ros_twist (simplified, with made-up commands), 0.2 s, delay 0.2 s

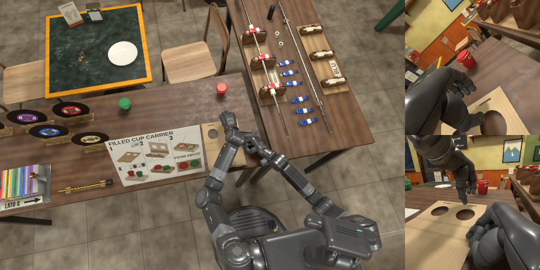R 530 29 11, 29 69 -66, 93 -5 36, 0, tips 21 44 80, 17 48 125, 6 43 75, -10 40 66, -22 39 60. L 649 73 58, 24 -1 -97, -97 6 -24, 43, tips 15 -18 124, 21 -76 125, 4 -76 125, -13 -76 122, -28 -78 109. Base. Camera 120 331 1357, 35 -7 -93, -19 -98 1

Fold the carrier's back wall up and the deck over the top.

right_twist: {linear: {x: 0.000, y: 0.000, z: 0.000}, angular: {x: 0.00, y: 0.00, z: 0.00}}
right_gripper: {position: 0.000}
right_thumb: {thumb_x: 0.000, thumb_y: 0.000, thumb_z: 0.000}
right_index: {index_x: 0.000, index_y: 0.000, index_z: 0.000}
right_middle: {middle_x: 0.000, middle_y: 0.000, middle_z: 0.000}
right_ring: {ring_x: 0.000, ring_y: 0.000, ring_z: 0.000}
right_little: {little_x: 0.000, little_y: 0.000, little_z: 0.000}
left_twist: {linear: {x: 0.000, y: -0.001, z: -0.075}, angular: {x: 0.04, y: 0.76, z: 0.00}}
left_gripper: {position: 0.044}
left_thumb: {thumb_x: 0.000, thumb_y: 0.000, thumb_z: 0.000}
left_index: {index_x: 0.000, index_y: 0.000, index_z: 0.000}
left_middle: {middle_x: 0.000, middle_y: 0.000, middle_z: 0.000}
left_ring: {ring_x: 0.000, ring_y: 0.000, ring_z: 0.000}
left_little: {little_x: 0.000, little_y: 0.000, little_z: 0.000}
cmd_vel: {linear: {x: 0.000, y: 0.000}, angular: {z: 0.00}}
